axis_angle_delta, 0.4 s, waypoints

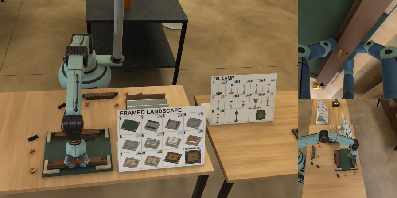R 657 -42 46, 3 -1 -100, 100 -1 3, 30, tips 0 -28 146, 16 13 144, -16 13 144. Base. Camera 1522 48 1221, -72 18 -67, 17 98 8

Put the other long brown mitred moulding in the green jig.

position: 0.2 0.0 -1.1; rotation: 0.31 -0.95 -0.11 0.1; gripper: 1.5; thumb: 0.0 0.8 -0.2; index: -0.3 -0.6 -0.2; middle: 0.3 -0.6 -0.2
base: 0.0 0.0 0.0
